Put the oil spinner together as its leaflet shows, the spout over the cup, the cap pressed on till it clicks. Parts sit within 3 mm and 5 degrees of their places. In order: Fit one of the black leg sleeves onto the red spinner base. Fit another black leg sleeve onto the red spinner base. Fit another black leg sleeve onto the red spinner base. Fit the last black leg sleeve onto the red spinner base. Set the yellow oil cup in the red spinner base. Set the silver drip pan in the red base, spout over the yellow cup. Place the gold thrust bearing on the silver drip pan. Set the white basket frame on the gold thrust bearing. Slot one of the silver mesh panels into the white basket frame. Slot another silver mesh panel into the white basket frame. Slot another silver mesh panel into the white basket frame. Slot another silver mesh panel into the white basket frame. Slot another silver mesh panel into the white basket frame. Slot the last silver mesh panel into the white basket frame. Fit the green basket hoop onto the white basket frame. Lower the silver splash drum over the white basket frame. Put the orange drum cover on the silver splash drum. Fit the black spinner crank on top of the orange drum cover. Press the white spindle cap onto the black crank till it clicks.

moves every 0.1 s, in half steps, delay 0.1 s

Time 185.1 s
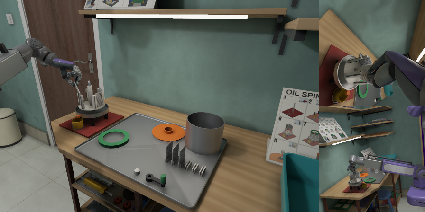C523 R399571475537587468583484553000t515539622i521553620m503553621r491531578l482532570e354537450

R501496498
R501492498
R499484496
R498476495
R496468494
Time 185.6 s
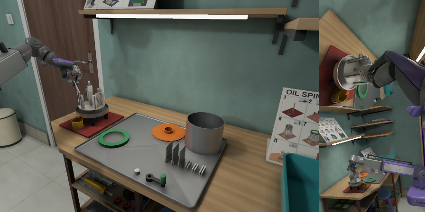C523 R399569475537587468583484553000t515539622i521553620m503553621r491531578l482532570e354535450

R494464494
R496470494
R498478495
R499488496
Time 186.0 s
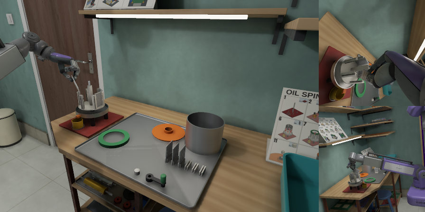C523 R398563474537587468583484553000t515539622i521553620m503553621r491531578l482532570e353531449

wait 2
R501498498
hold
R501492498499498502500
R501484498501498503500
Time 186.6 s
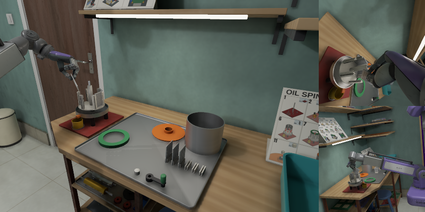C523 R398562474537587468583484553000t515539622i521553620m503553621r491531578l482532570e353530449

R502470501505492504500
R504456506508484507500
R505452510511476512500
R506458513512470515500
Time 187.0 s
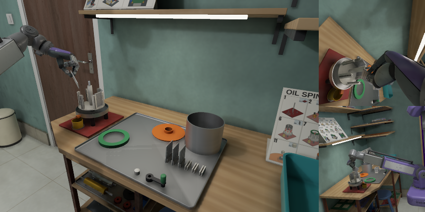C523 R398556476536590473579486559000t515539622i521553620m503553621r491531578l482532570e356522446

R507466515513468517500
R511474517514468520500
R513480517513466522500
R515484516513466524500
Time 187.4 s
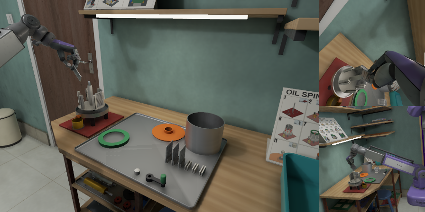C523 R399550480529595488567489574000t515539622i521553620m504553621r491531578l482532570e364516441

R518488515512468526500
R520490516511470527500
R522494516510470527500
R524496515509468529500
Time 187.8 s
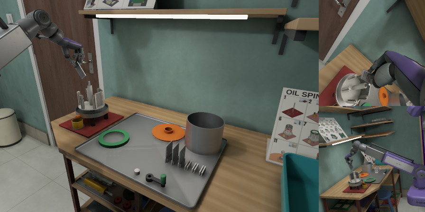C523 R402548484511599501548494587000t515539622i521553620m504553621r491531578l482532570e377512438

R526502511507468528500
R528504510505470527500
R528508510503470529500
R528508510501468528500
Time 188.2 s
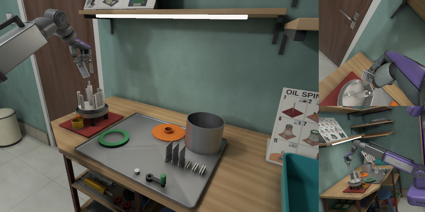C523 R406549487492600504529498596000t515539622i521553620m504553621r491531578l482532570e394512438

R529510508501468528500
R530512506499468525500
R530518506498466525500
R530522506498466525500
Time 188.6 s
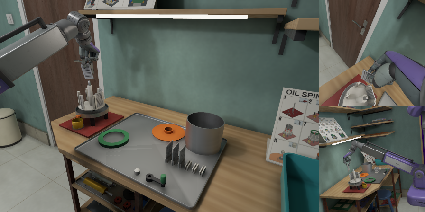C523 R411551489476597501510502599000t515539622i521553620m504553621r491531578l482532570e412514443

R526532505496468522500
R520540503497474516500
R513538500497482509500
R507528498498492506500
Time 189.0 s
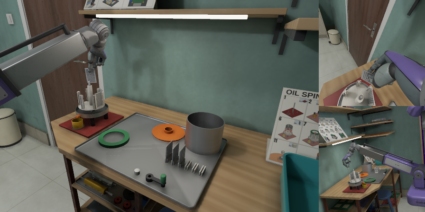C523 R415559490464593492488504599000t515539622i521553620m504553621r491531578l482532570e425521448

R503514497
R501506498
R501500498500500500500
hold
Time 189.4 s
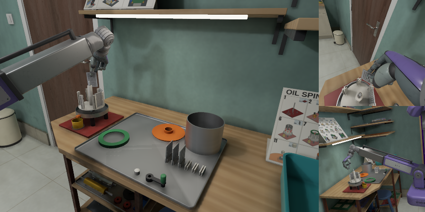C523 R415561490463592491487505599000t515539622i521553620m504553621r491531578l482532570e426523449

hold
R499500497500498500500
R501504498499498502500
R501506498497498501500
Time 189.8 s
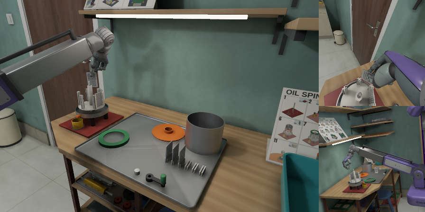C523 R415562490462592490486505599000t515539622i521553620m504553621r491531578l482532570e426524449

R501506498497498501500
R499506497
R499506497
R499504496
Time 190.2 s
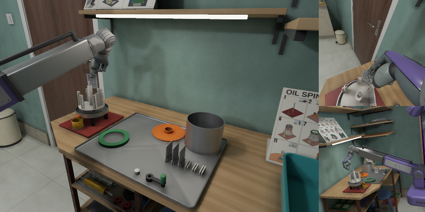C523 R415564490462592489485506599000t515539622i521553620m504553621r491531578l482532570e427525450

R499502497
R501502498
R501500498
hold
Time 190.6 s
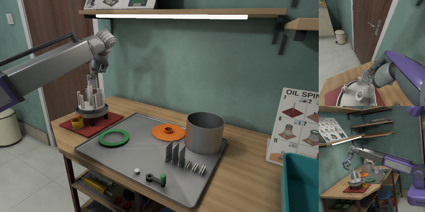C523 R416564490462592489485506599000t515539622i521553620m504553621r491531578l482532570e427526450

hold
R499508497
R499520496502502501500
R501540496502506501500
R503554497500508500500
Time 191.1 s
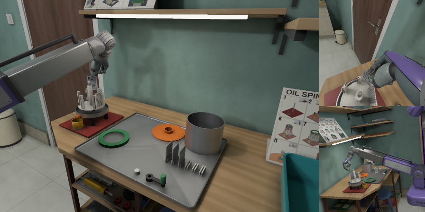C523 R416569490462592490487505599000t515539622i521553620m504553621r491531578l482532570e427530449

R503560497500510500500
R503556497500508500500
R503540497501506498500
R501522498
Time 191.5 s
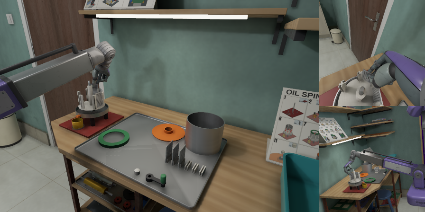C523 R416580490461592492492506600000t515539622i521553620m504553621r491531578l482532570e426539447

R501506498
hold
hold
R499498497
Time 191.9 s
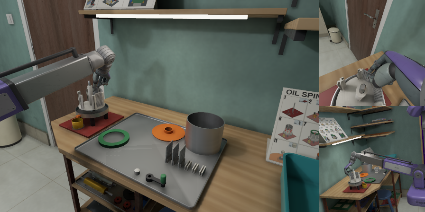C523 R416581490462592492493506600000t515539622i521553620m504553621r491531578l482532570e426540447

hold
hold
Rt499493500i500507502m499507501
Rt498487499i500513503m500509501
Rt498483498i499517503m500508500
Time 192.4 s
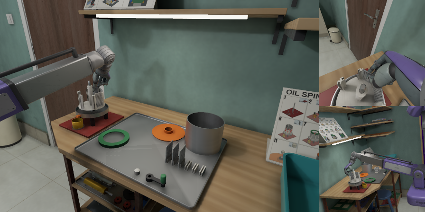C523 R416581490462592492493506600005t514536622i521557621m503556622r491531578l482532570e425540447

Rt500495500i500504501m500504501
Rt501504501i500496500m500500501
Rt501508501i501493499
Rm501498500
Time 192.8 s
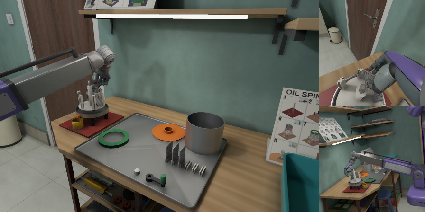C523 R416581490462592492493506600018t514529622i521563623m503561623r491531578l482532570e425540447

Rt500503500i500498500
hold
hold
hold
R501492498
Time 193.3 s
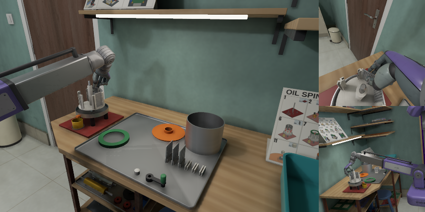C523 R416581490462592492493506600012t514533622i521560622m504560623r491531578l482532570e425540447

R501484496
R504470495500502500500
R509458493500504500500
R525454483500512500500
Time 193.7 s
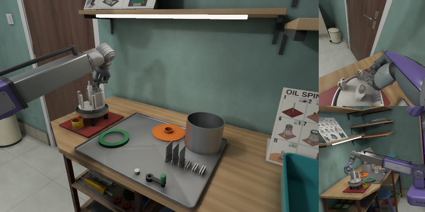C523 R417576490462592492494506600012t514533622i521560622m504560623r491531578l482532570e426536447

R546458472500522500500
R565472460498532499500
R577484451499538497500
R581492446497540497500
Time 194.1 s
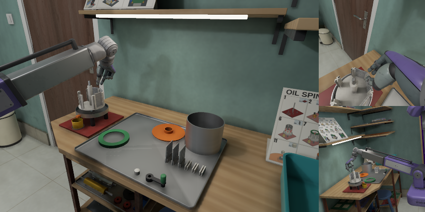C523 R431570482462592500517506598012t514533622i521560622m504560623r491531578l482532570e431531438

R580496443497540497500
R578500441497540497500
R577502438497542497500
R574506435497542497500
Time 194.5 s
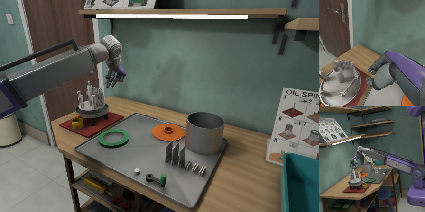C523 R446570471464593509543508590012t514533622i521560622m504560623r491531578l482532570e437531426

R573508432497542497500
R572510430497542497500
R570510429496540499500
R568510429496540499500
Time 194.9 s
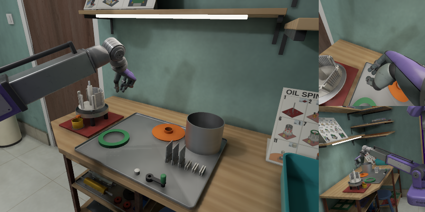C523 R461573458468593516566509574012t514533622i521560622m504560623r491531578l482532570e440532414

R569512427496540499500
R567514426496542499500
R567514426496542499500
R567514424496542499500
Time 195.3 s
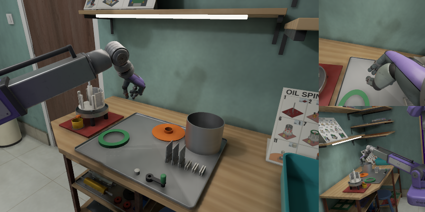C523 R472575445473594522583510555012t514533622i521560622m504560623r491531578l482532570e444534403

R567514426496540501500
R565516425496540501500
R564516427494542500500
R563514425496542501500
